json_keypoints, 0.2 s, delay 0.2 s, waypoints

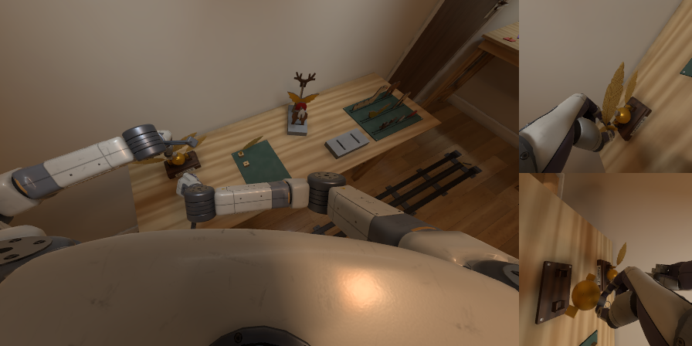R 349 227 142, 51 -14 -85, 22 98 -3, 7, tips 16 31 124, 16 60 125, 7 45 63, -10 42 56, -22 42 51. L 450 344 197, -5 22 -97, -96 -28 -1, 0, tips 16 -36 124, 16 -58 125, 7 -45 63, -10 -43 56, -22 -41 51. Base. Head 3 62. Camera 114 4 718, 47 3 -88, 5 -100 0
{"right": {"points": [287.2, 244.4, 243.2, 345.7, 214.4, 142.0, 351.6, 240.5, 141.1], "thumb": [16.4, 30.9, 124.0], "index": [16.2, 60.5, 124.8], "middle": [6.5, 44.8, 62.9], "ring": [-10.4, 42.2, 56.0], "little": [-21.9, 41.7, 51.2]}, "left": {"points": [456.5, 317.6, 313.6, 440.5, 341.2, 196.6, 459.9, 346.9, 196.8], "thumb": [16.3, -35.9, 124.2], "index": [16.4, -57.7, 125.2], "middle": [6.7, -44.6, 62.5], "ring": [-10.2, -42.8, 55.8], "little": [-21.7, -41.4, 51.0]}, "base": [0.0, 0.0, 0.000], "head": [0.054, 1.080]}

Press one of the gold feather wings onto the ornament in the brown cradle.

{"right": {"points": [249.3, 230.0, 220.5, 336.0, 224.9, 137.1, 334.2, 244.8, 136.5], "thumb": [17.4, 44.9, 119.9], "index": [17.2, 49.5, 121.8], "middle": [6.5, 44.8, 62.8], "ring": [-10.7, 42.5, 55.6], "little": [-21.5, 41.7, 51.2]}, "left": {"points": [457.1, 316.8, 313.2, 440.6, 341.1, 196.4, 459.9, 346.5, 196.5], "thumb": [17.7, -46.3, 121.0], "index": [18.1, -46.1, 121.2], "middle": [6.6, -44.6, 62.4], "ring": [-10.4, -43.1, 55.4], "little": [-21.2, -41.3, 51.0]}, "base": [0.1, -0.1, 0.000], "head": [0.051, 1.078]}
